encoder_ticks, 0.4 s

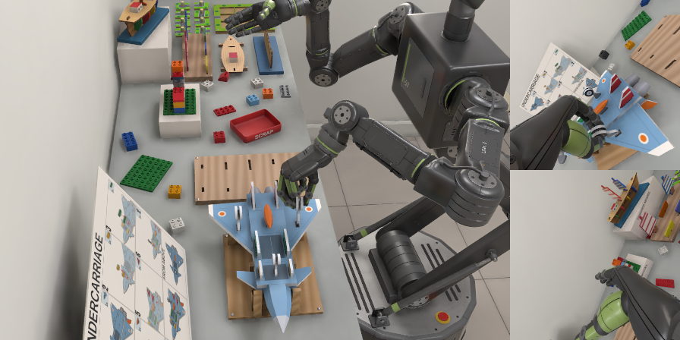R joints 37 27 4 135 31 -91 124, 507 -231 344, 73 68 2, 63 -66 -40, 96, tips 15 -12 123, 21 106 124, 4 106 125, -13 107 122, -28 104 102. L joints 98 64 -89 123 -120 84 -131, 468 288 163, 1 27 -96, -100 7 1, 11, tips 15 -32 124, 25 -57 126, 6 -58 125, -10 -43 56, -22 -42 51. Torso joints 328. Base. Camera 743 1230 1081, -14 -75 -65, -99 17 2
2471,2350,2098,3585,2404,1015,3459,96,15,-12,123,21,106,124,4,106,125,-13,107,122,-28,104,102,3164,2780,1036,3442,682,3006,560,11,15,-32,124,25,-57,126,6,-58,125,-10,-43,56,-22,-42,51,328,0,0,2048

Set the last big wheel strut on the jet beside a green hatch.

2471,2350,2098,3584,2404,1016,3459,96,15,-12,123,21,106,124,4,106,125,-13,107,122,-28,104,102,3156,2769,1034,3435,674,3024,608,0,16,-42,122,23,-50,124,6,-54,123,-10,-43,55,-22,-42,51,328,0,0,2048
